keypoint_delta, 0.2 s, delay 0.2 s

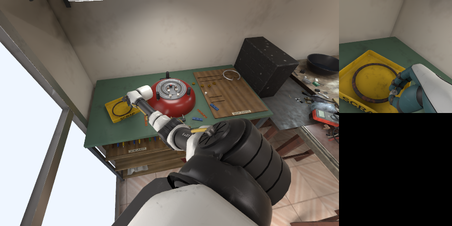R -252 682 615, -26 96 -3, -55 -12 82, 5, tips 15 37 123, 23 57 125, 6 57 125, -10 43 56, -22 42 51. Base. Head -51 51. Camera 732, 0 78 63, 100 0 0

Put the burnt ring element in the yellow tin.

R506515499492498507498499499t500515494i499492497m499491496r500500500l500500500
